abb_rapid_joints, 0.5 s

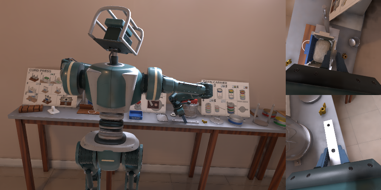R joints 57 79 -89 108 -133 82 132, 346 -511 16, -1 -52 -85, -100 2 0, 30. L joints 91 25 -102 76 -99 94 142, 540 202 124, 0 35 -94, 100 1 0, 19. Torso joints 404. Base. Camera -962 -107 690, 94 -5 -35, -2 -100 8
T_ROB_R: MoveAbsJ [57.5,79.0,-89.4,108.0,-132.8,82.3,132.3], vmax, fine, tool0;
T_ROB_R: g_MoveTo 29.8;
T_ROB_L: MoveAbsJ [90.5,25.4,-102.2,76.4,-99.3,94.4,141.7], vmax, fine, tool0;
T_ROB_L: g_MoveTo 18.5;
Set_torso [404.0];
Set_base [0.0,0.0,0.0];

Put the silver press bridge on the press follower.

T_ROB_R: MoveAbsJ [57.5,79.0,-89.4,108.0,-132.7,82.3,132.2], vmax, fine, tool0;
T_ROB_R: g_MoveTo 20.7;
T_ROB_L: MoveAbsJ [98.9,28.9,-99.9,83.0,-97.2,98.4,129.5], vmax, fine, tool0;
T_ROB_L: g_MoveTo 54.5;
